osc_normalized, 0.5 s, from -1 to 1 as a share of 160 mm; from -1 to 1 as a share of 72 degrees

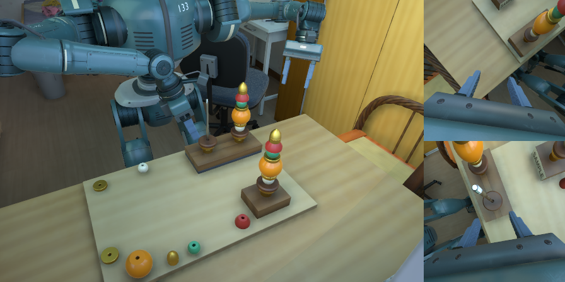R 330 -13 924, 6 34 -94, 99 -15 1, 63. L 306 357 969, 27 -33 -91, -77 -64 0, 60. Base. Camera 958 -255 1404, -71 34 -62, 44 90 0

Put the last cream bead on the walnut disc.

[-0.135, -0.707, -0.210, -0.002, 0.000, 0.173, 0.20, 0.000, 0.000, 0.000, 0.000, 0.000, 0.000, -0.09, 0.000, 0.000, 0.000]
